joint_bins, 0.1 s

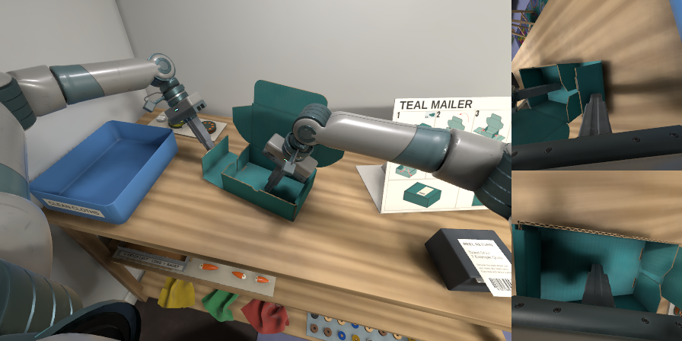R joints 86 5 -93 90 85 -66 93, 567 187 16, 4 34 -94, 11 93 34, 0. L joints 95 65 -103 86 127 -76 10, 593 395 68, -6 -56 -83, 5 82 -56, 0. Torso joints 581. Base. Head 24 44. Camera 129 46 531, 66 28 -70, 40 -92 1

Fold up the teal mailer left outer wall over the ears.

128 128 128 128 128 128 128 0 130 126 122 132 116 132 134 0 127 128 128 128 128 128
